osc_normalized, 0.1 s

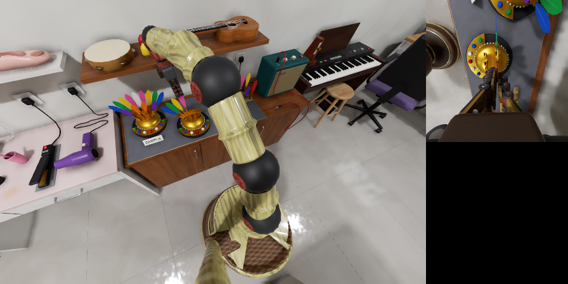R 705 170 270, 4 -15 -99, 99 10 2, 2. Base. Camera 43 174 808, 49 -15 -86, -29 -96 0

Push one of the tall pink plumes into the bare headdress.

[0.003, -0.003, -0.014, 0.000, 0.000, 0.000, 1.00, 0.000, 0.000, 0.000]
